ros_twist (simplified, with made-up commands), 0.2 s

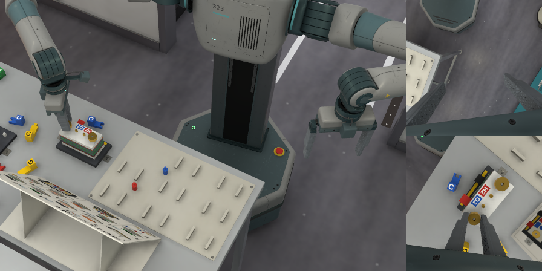R 505 -409 952, 0 0 -100, 95 32 0, 26. L 449 360 1091, 0 0 -100, -39 92 0, 128. Base. Camera 1326 264 2279, -56 -17 -81, -31 95 2

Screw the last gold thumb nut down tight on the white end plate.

right_twist: {linear: {x: 0.000, y: 0.000, z: 0.000}, angular: {x: 0.00, y: 0.00, z: -2.09}}
right_gripper: {position: 0.015}
left_twist: {linear: {x: 0.000, y: 0.000, z: 0.000}, angular: {x: 0.00, y: 0.00, z: 0.00}}
left_gripper: {position: 0.128}
cmd_vel: {linear: {x: 0.000, y: 0.000}, angular: {z: 0.00}}
